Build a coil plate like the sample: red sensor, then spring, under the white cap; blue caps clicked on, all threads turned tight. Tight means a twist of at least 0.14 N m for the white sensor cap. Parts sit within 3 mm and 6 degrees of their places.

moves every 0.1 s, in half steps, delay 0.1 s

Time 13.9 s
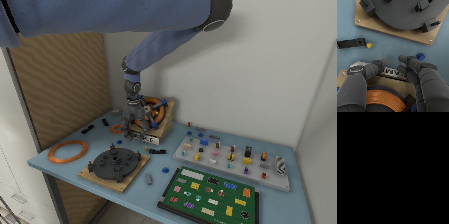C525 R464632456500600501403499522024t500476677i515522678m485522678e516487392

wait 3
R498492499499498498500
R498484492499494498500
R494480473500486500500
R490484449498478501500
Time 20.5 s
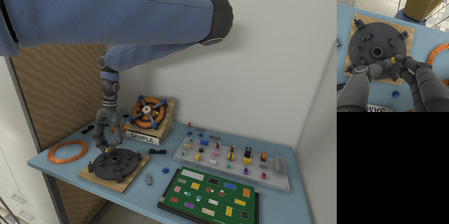C525 R437625423490597478404496527001t500487676i515513678m485507676e518495390

R491514496
R498512499
hold
hold
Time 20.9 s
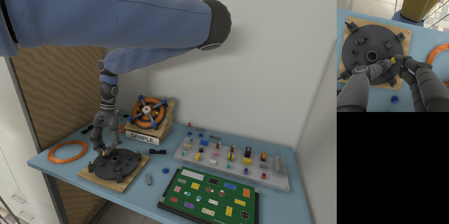C525 R436627422488597477404495529001t500487676i515513678m485507676e518498390

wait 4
R498502501500502500500
R500500500502502501500
R501502498
R501508498
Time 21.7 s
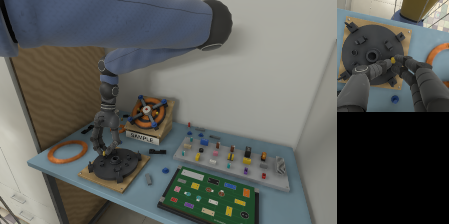C525 R436627422488597478405494530001t500487676i515513678m485507676e518499389

R498512501
R497512503
R497510503
R497508503502500499500
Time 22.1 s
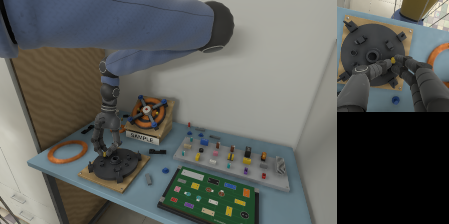C525 R436629422487597479405494530001t500487676i515513678m485507676e519500388

R499506502504500499500t500504499i500493497
R498504499512500497500
R496504495518500497500
R496504493524500495500
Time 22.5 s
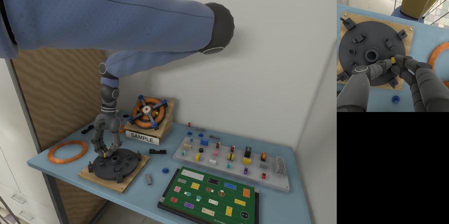C525 R436630422488598483405494529001t500486676i515513678m485507676e519501387

R496504493526498495500
R496502495517498495500
hold
hold
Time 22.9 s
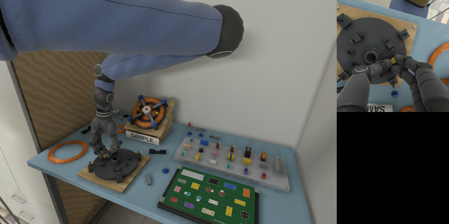C525 R436630421492600498404492527001t500486676i515513678m485507676e523502382

hold
hold
Rt500502499i500496499
Rt500501500i500499500
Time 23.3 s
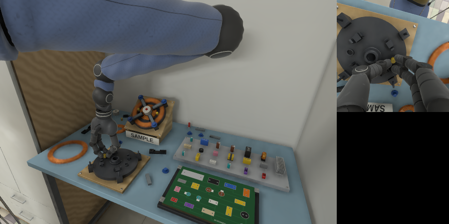C525 R436630421492600499404493527001t500486676i515513678m485507676e523502382

Rt500499500i500501500m500501500
Rt500497500i500502500m500503500
Rt500496500i500503499m500505500
Rt500494500i500505500m500509501
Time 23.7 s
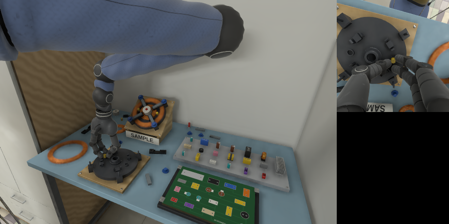C525 R436630421492600499404493527004t500485677i515514679m485507676e523502382

Rt500496500i500504500m500508501
Rm500507501
hold
hold
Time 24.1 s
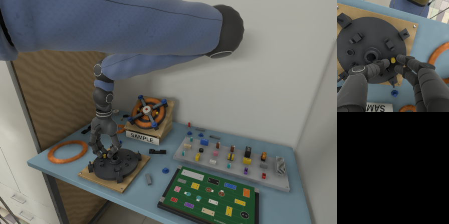C525 R436630421492600499404493527016t500480676i515519678m485516677e523502382

R496498501e540494428
R496492501e540488428
R496484501m500501500e543484425
R496476501e545482423
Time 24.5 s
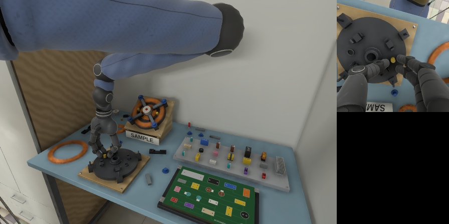C525 R436629421492600499404493527017t500480676i515519678m485518678e523500382

R498476501e543482423
R498482501500500500500
R496490501
hold
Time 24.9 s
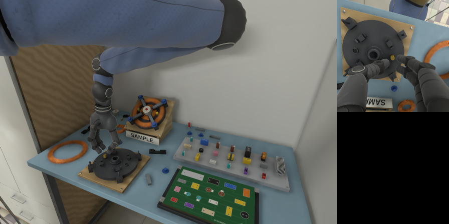C525 R436624421492600499404492527017t500480676i515519678m485519678e523497381

hold
hold
R498490501t500496500i500504499m500504500
R497478505
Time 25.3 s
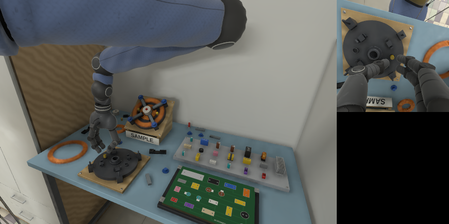C525 R436624421492600499404492527017t500480676i515519678m485519678e523496382

R495472526500492500500t500497500i500503500
R492474554499484498500
R492482583499476498500e508472485
R492490602499468498500e499480498
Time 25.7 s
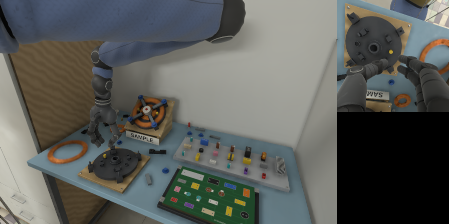C525 R436618426492600499403492522024t500476677i515523678m485523678e521492385

R491496608501466498500e495488504
R491500608501466498500e495488505
R492500610503466497500
R491508607503466497500
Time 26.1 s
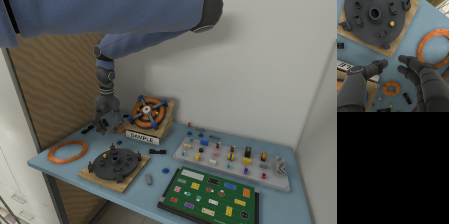C525 R434616449494600497400494497025t500476677i515523678m485523678e511488399

R491506608503466497500
R491510608503466497500e485490515
R491512608503466497500
R491512608503466497500
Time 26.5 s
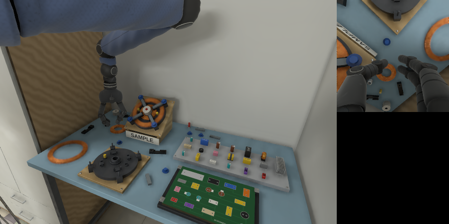C525 R433617472496600497404496472025t500476677i515523678m485523678e498487413

R491516607503466497500
R493518608504468499500
R493520606504468499500
R492524604505466496500e476504517
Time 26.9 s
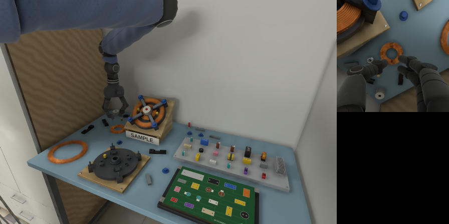C525 R431620496498600497414497448025t500476677i515523678m485523678e483488425

R491528600505468496500e470504519
R493532591504472499500
R495536564504482499500
R499538532504490499500
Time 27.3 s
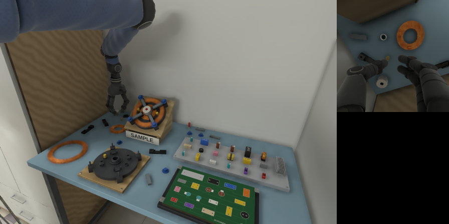C525 R430625518499600498429498430025t500476677i515523678m485523678e465491436

R501530510
R501520502
hold
R498506501
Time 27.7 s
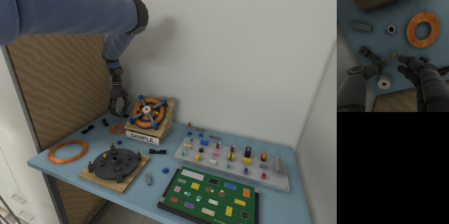C525 R430631522499600500432499426025t500476677i515523678m485523678e461495438

hold
hold
hold
hold
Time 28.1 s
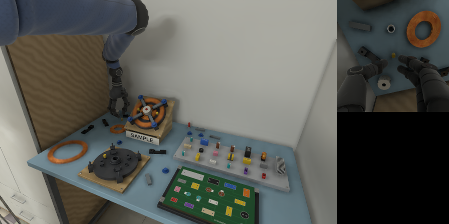C525 R430631522500600500432500427025t500476677i515523678m485523678e461495438

hold
R500502500
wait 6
R499512498
R502520493499500498500
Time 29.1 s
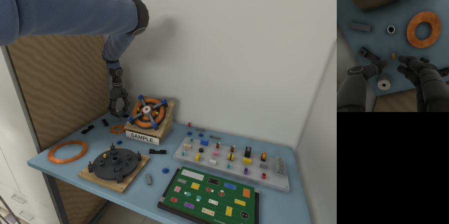C525 R430631522500600500432500427025t500476677i515523678m485523678e462495438

R503526495
R500526500
R498522501
R498514501
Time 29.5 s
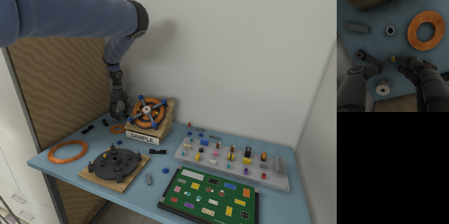C525 R430636521500600500432500427025t500476677i515523678m485523678e461499438

R498508501
hold
hold
hold
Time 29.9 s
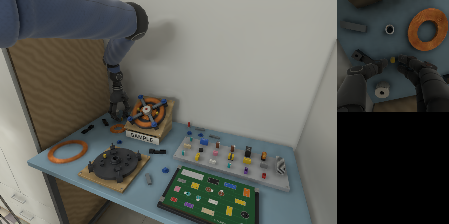C525 R430638521500600500432500427025t500476677i515523678m485523678e461500438

Rt500505500i500495500m500496500
hold
Rt500505500i500495500m500496500
Rt500505500i500495500m500496500
Rt500505500i500495500m500496500
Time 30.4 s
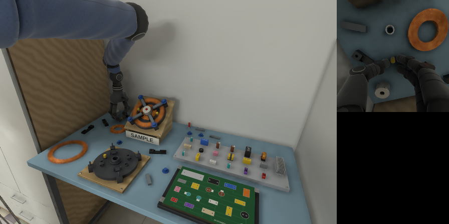C525 R430638521500600500432500427015t500481676i515518678m485519678e461500438

Rt500505500i500495500m500496500
Rt500505500i500494500m500496500
Rt500499500i500499500m500496500
Rt500499500m500496500
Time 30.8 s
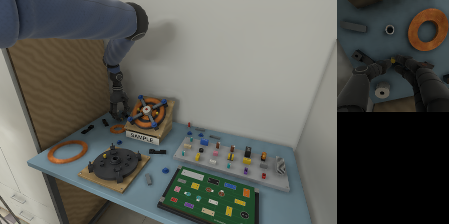C525 R430638521500600500432500427006t500486677i515514679m485514678e461500438

Rm500496500
Rm500496500
Rm500496500
Rt500502499i500497499m500500499
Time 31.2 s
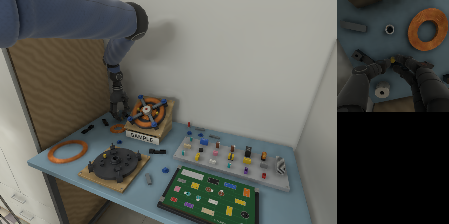C525 R430638521500600500432500427005t500484677i515514679m485510678e461500438

Rt500505498i500495498m500499499
Rt500507498i500494498m500498499
Rt500506498
R499498502i500494498
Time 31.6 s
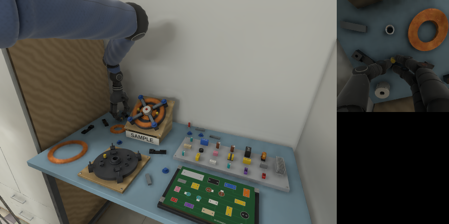C525 R430638521500600500432500427002t500487676i515513678m485508677e461500438

R499492502i500493497
R498486501
R500482500
R500484500
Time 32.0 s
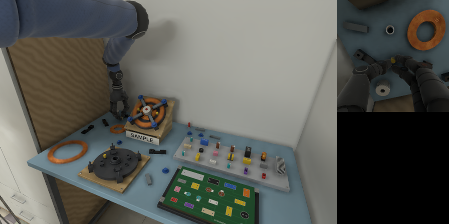C525 R430635521500600500432500427001t500487676i515513678m485507677e461498438

R498492501
hold
hold
hold
R500490500
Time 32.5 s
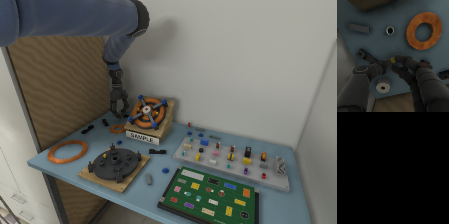C525 R430633521500600500432500427001t500487676i515513678m485507677e462497437

R499476498500498500500
R502470479500488500500
R502472456498478499500e581450456
R503476439497470497500e586440451
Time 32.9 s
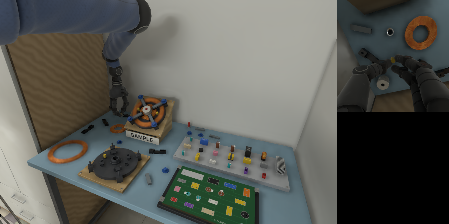C525 R431629519500600500435500424001t500487676i515513678m485507677e465493436

R500480425495464497500
R498484420495462497500
R496488420495462497500
R494492419495462497500
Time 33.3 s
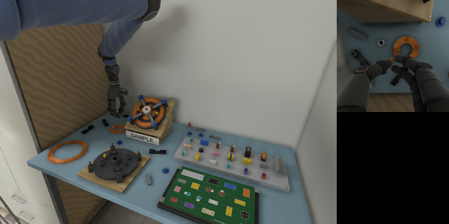C525 R431624503503600499456500410001t500487676i515513678m485507677e472482432

R494492419495462497500
R495492418495460497500e570454447
R498492420497460497500e570454445
R500494421497462497500e571458442
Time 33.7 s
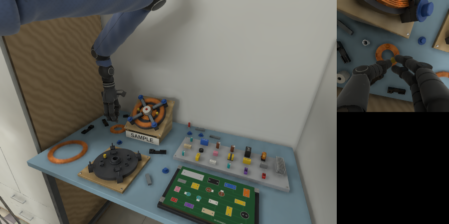C525 R430622485506600498484499401001t500487676i515513678m485507677e478474427

R502496420497462497500
R507494421497462497500e576474437
R509496423496462495500e592500428
R514498423498462494500e604516419
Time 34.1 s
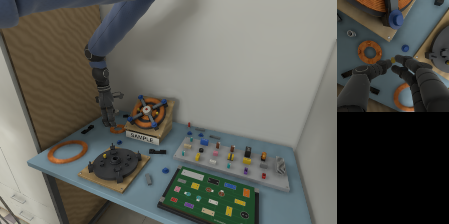C525 R431620468509600500513499401001t500487676i515513678m485507677e483467423

R519498426499462496500e613522408
R525496426499462496500e603508408
R527500426499462496500
R527500428499460496500e595498402
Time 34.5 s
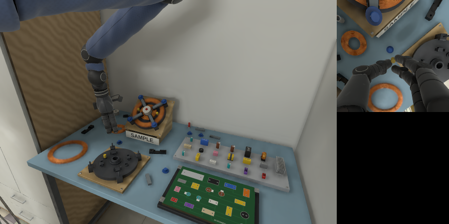C525 R436619451512599503541498409001t500487676i515513678m485507677e495471414

R532500429499462496500e609522386
R536502429501462496500e611524377
R540504428501462496500e615530363
R538502429501462496500e619540348
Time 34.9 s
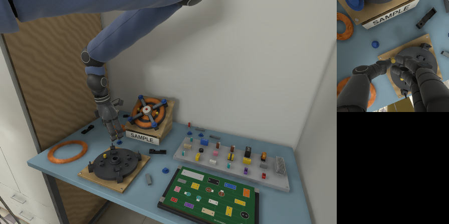C525 R444619436514599508565497424001t500487676i515513678m485507677e506472403

R538504429501462496500e618534336
R538506429501462496500e617550317
R537508431501462498500e611552306
R533514432503464497500e600544303
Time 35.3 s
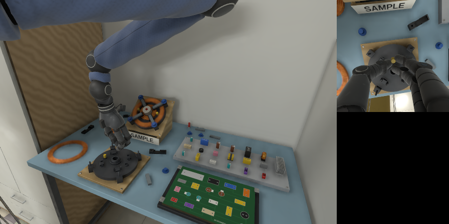C525 R453620420513598513584496446001t500487676i515513678m485507677e521480384

R528516438503466497500e587536303
R514522454501476498500e575554317
R505528474500486500500e560564331
R499526490e547552358
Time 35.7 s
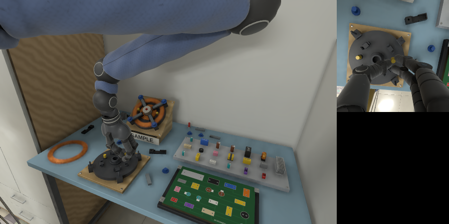C525 R459623407511598519595495468001t500487676i515513678m485507677e532488364

R497520497
R494506502
hold
hold
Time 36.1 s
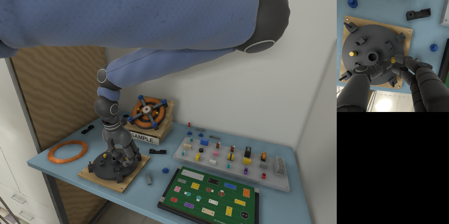C525 R460627406511598519595495470001t500487676i515513678m485507677e534494359

hold
hold
hold
hold
R494502500
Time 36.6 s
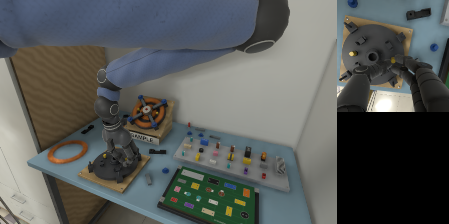C525 R460627406511598519595495470001t500487676i515513678m485507677e534494359

R493504498500498500500
R491506498
R494508500
R494510500
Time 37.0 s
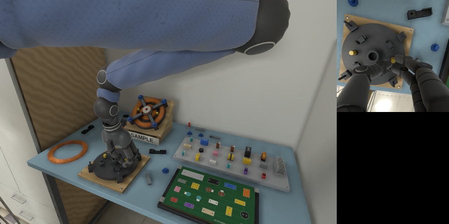C525 R460628405511598519596495471001t500487676i515513678m485507677e534495359

R494510500
R494508500
R493506498496500499500
R494504500490500501500
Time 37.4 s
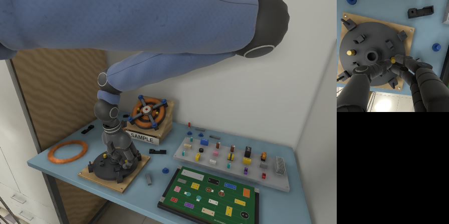C525 R460630405511598519596495471001t500487676i515513678m485507677e534496359

R495502505482500503500
R496504509478500504500
R496504509474500505500
R498502507478500504500
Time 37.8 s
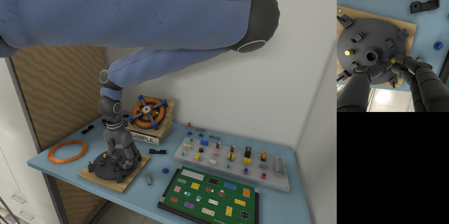C525 R460630406509599507596494472001t500487676i515513678m485507677e532495364

R497500505488500503500
hold
hold
hold
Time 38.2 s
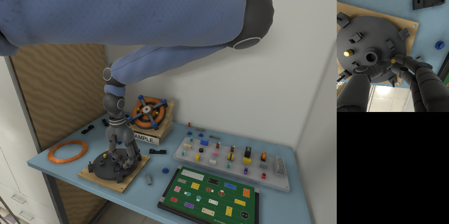C525 R460630406507600499596494473001t500487676i515513678m485507677e531493367

hold
R494500502
R492500502
hold
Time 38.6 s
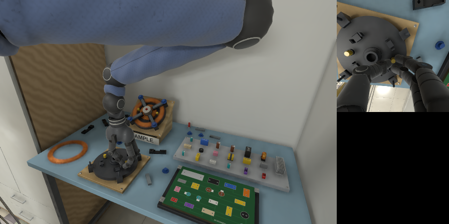C525 R460630406507600499596493473001t500487676i515513678m485507677e530493368

hold
Rt500503499i500492497
hold
Rt500501500i500496499
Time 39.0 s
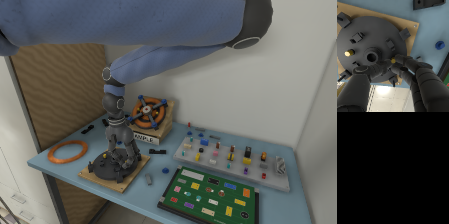C525 R460630406507600499596493473001t500487676i515513678m485507677e530493368

Rt500501500i500500501
Rt500499500i500502500m500502500
Rt500497499i500503499m500503500
Rt500496500i500503499m500505500
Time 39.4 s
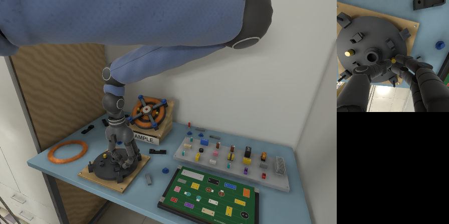C525 R460630406507600499596493473003t500486676i515515679m485508677e530493368

Rt500494500i500505500m500509501
Ri500503500m500508501
Ri500501500m500507501
hold
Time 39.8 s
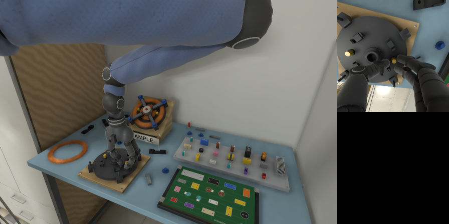C525 R460630406507600499596493473015t500480676i515519678m485516677e530493368

hold
R496498501
R496490501
R496480501
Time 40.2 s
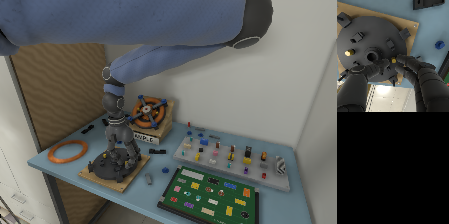C525 R460630406507600499596493473017t500480676i515519678m485519678e530493368

R496474501
R496476501
R494482502e531486420
R494492502
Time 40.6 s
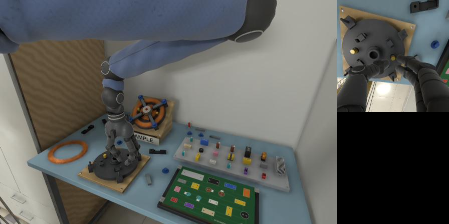C525 R460624406507600499596493473017t500480676i515519678m485519678e531490367

R497498503
hold
R496500501
hold
Rt500496502i500503501m500504502
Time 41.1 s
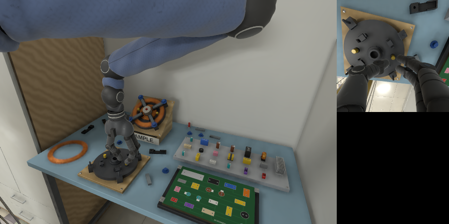C525 R460624406507600499596493473017t500480676i515519678m485519678e530488367

Rt500479506i500520505m500521505
Rt500454507i500540505m500543506
Rt500443501i500558501m500560500
Rt500452495i500548496m500548496
